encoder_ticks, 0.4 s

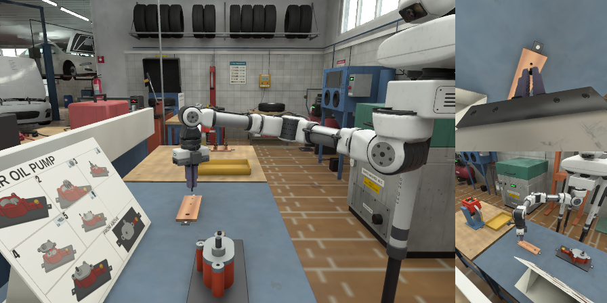R joints 57 91 -81 84 91 -99 -102, 797 -155 62, 0 0 -100, -78 -62 0, 8. Torso joints 538. Base. Camera 605 741 383, 8 -97 -23, -100 -8 0
2699,3086,1121,3001,3078,925,888,8,538,0,0,2048

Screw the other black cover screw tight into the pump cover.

2686,3170,1142,3008,3162,898,734,5,538,0,0,2048
